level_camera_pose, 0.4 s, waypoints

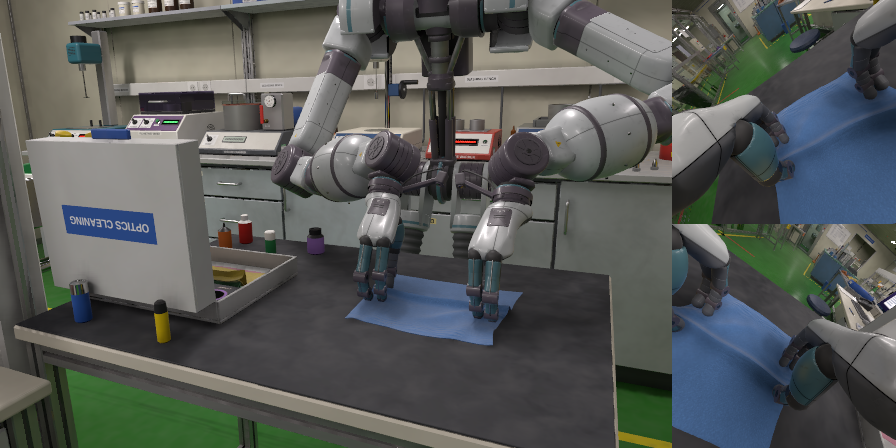R 76 357 933, 0 100 -1, -42 -1 -91, 38, tips 22 30 152, 30 86 153, 6 91 154. L 241 358 841, -1 100 0, 43 1 90, 35, tips 21 -32 152, 30 -85 153, 6 -89 153. Base. Camera 377, -1 25 97, 100 3 0
R519589483500600499458499409038t500500500i500500500m500500500 L560589460499600500543501590035t500500500i500500500m500500500 B500500500

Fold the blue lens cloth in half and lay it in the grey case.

R519590483500600499459499409016t500513499i499491499m500492499 L560590460499600499543502590018t501490500i500505500m500506500 B500499500
